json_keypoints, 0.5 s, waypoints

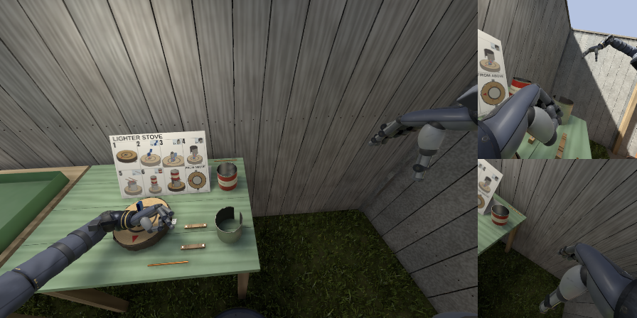R 374 -379 420, 0 0 -100, 100 0 0, 96, tips 15 -12 123, 21 106 124, 4 106 125, -13 107 122, -28 104 102. L 417 201 114, -50 -80 -34, -65 60 -47, 0, tips 21 -44 81, 17 -48 125, 6 -44 74, -10 -41 66, -23 -39 59. Base. Camera 135 -8 650, 75 -7 -66, -9 -100 0
{"right": {"points": [374.0, -379.1, 540.3, 315.9, -379.0, 420.4, 431.9, -379.0, 420.3], "thumb": [14.9, -12.0, 123.1], "index": [21.1, 105.6, 124.2], "middle": [3.9, 106.3, 125.3], "ring": [-12.6, 106.7, 121.6], "little": [-28.2, 104.3, 102.2]}, "left": {"points": [476.3, 297.0, 154.5, 410.3, 207.1, 108.9, 423.3, 195.1, 118.2], "thumb": [21.3, -44.3, 80.5], "index": [17.5, -48.3, 124.7], "middle": [6.0, -43.6, 74.4], "ring": [-9.8, -40.6, 66.0], "little": [-22.5, -38.6, 59.5]}, "base": [0.0, 0.0, 0.000]}

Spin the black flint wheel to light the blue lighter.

{"right": {"points": [373.5, -379.1, 540.5, 315.5, -379.0, 420.6, 431.5, -379.1, 420.5]}, "left": {"points": [479.3, 296.6, 149.7, 413.4, 206.9, 103.8, 426.4, 194.8, 113.1], "thumb": [21.3, -44.4, 80.6], "index": [17.4, -48.3, 125.0], "middle": [6.3, -43.6, 74.6], "ring": [-9.7, -40.6, 65.9], "little": [-22.5, -38.6, 59.4]}}
